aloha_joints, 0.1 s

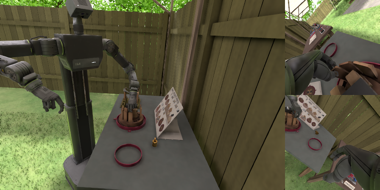R joints 93 90 -104 118 95 -44 -16, 433 -330 370, 0 1 -100, 76 65 1, 50, tips 13 8 105, 20 70 105, 5 71 105, -8 33 55, -17 32 50. L joints -4 50 -30 114 50 -44 -20, 378 194 154, 4 0 -100, -62 78 -2, 4, tips 13 -30 105, 21 -47 106, 5 -46 106, -9 -35 50, -18 -34 45. Torso joints 923. Base. Camera 1120 -489 715, -62 68 -39, 72 69 5
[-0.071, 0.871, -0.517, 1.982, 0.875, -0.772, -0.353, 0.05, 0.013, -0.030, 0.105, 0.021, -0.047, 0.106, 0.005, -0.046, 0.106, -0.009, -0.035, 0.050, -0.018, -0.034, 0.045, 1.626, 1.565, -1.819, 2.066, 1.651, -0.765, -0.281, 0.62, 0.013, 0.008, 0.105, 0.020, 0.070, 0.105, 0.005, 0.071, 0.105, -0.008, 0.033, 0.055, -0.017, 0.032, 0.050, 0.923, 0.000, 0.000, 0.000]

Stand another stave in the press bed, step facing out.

[-0.066, 0.868, -0.518, 1.980, 0.873, -0.777, -0.351, 0.05, 0.013, -0.028, 0.105, 0.021, -0.048, 0.106, 0.005, -0.047, 0.106, -0.009, -0.034, 0.050, -0.018, -0.034, 0.045, 1.626, 1.564, -1.819, 2.065, 1.651, -0.765, -0.281, 0.62, 0.012, 0.008, 0.105, 0.020, 0.071, 0.105, 0.005, 0.070, 0.105, -0.008, 0.033, 0.055, -0.018, 0.032, 0.049, 0.923, 0.000, 0.000, 0.000]
